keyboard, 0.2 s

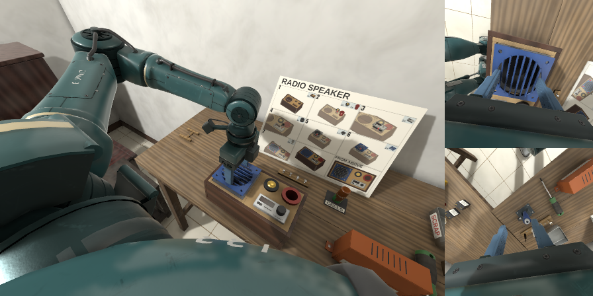R 531 258 -102, 0 100 1, -52 -1 85, 49. L 43 390 299, 0 100 0, 60 0 80, 71. Base. Head 37 45. Camera 1321, 0 71 71, 100 0 0

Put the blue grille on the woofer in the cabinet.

L> f11 s1 k1 q1 x3
